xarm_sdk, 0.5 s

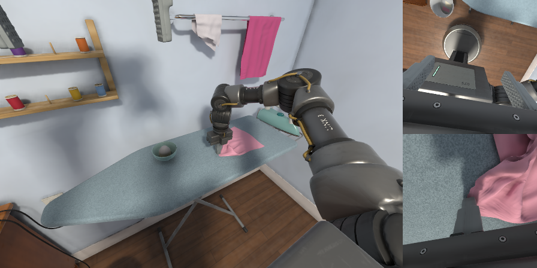R 570 -381 892, 2 0 -100, -6 -100 0, 0. L 313 -40 1390, 0 0 -100, 0 -100 0, 110. Camera 126 -42 1392, 71 -39 -58, -48 -88 0
right.set_servo_cartesian([570.0, -381.1, 892.4, 179.9, -0.9, -3.5])
right.set_gripper_position(0)
left.set_servo_cartesian([313.4, -40.1, 1390.0, -180.0, 0.0, 0.0])
left.set_gripper_position(850)

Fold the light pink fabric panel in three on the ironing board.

right.set_servo_cartesian([563.3, -382.3, 911.8, 180.2, -1.7, -7.2])
right.set_gripper_position(9)
left.set_servo_cartesian([314.2, -40.4, 1389.9, -180.0, 0.0, -0.1])
